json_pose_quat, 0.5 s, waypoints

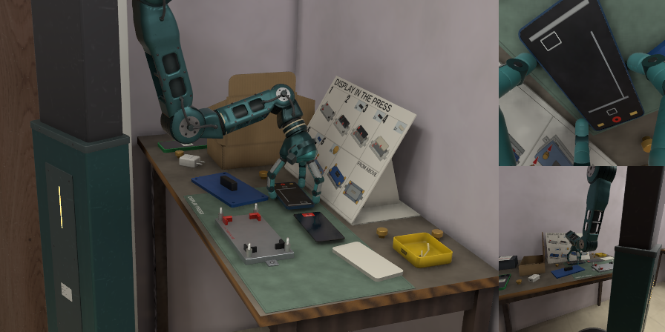R 405 -170 22, 0 0 -100, -4 100 0, 109, tips 0 -63 153, 54 31 153, -54 31 152. Base. Camera -915 -1381 731, 65 68 -34, 73 -68 2
{"arm": {"position": [0.405, -0.170, 0.022], "rotation": [0.001, -0.020, 1.000, 0.000], "gripper": 0.109, "thumb": [0.000, -0.063, 0.153], "index": [0.054, 0.031, 0.153], "middle": [-0.054, 0.031, 0.152]}, "base": [0.000, 0.000, 0.000]}

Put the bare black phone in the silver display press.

{"arm": {"position": [0.405, -0.170, 0.021], "rotation": [0.002, -0.020, 1.000, 0.000], "gripper": 0.090, "index": [0.033, 0.019, 0.152], "middle": [-0.054, 0.032, 0.152]}}
